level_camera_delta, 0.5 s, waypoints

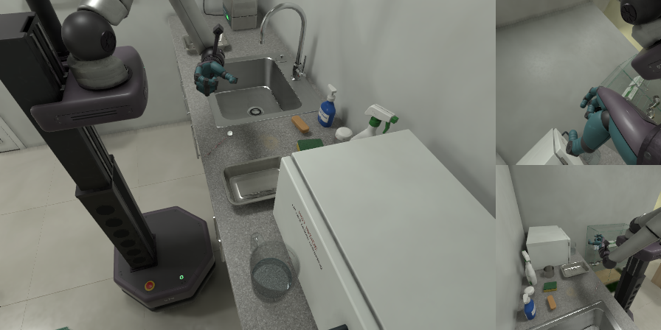R -58 432 658, 63 -2 -77, -74 -30 -60, 31, tips 16 14 111, 16 77 108, 6 44 75, -10 40 66, -21 40 60. Camera 802, 1 76 65, 100 -1 0

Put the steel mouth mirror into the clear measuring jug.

R490549528505467533482t500512495i502487498m500500499r500500500l500500499
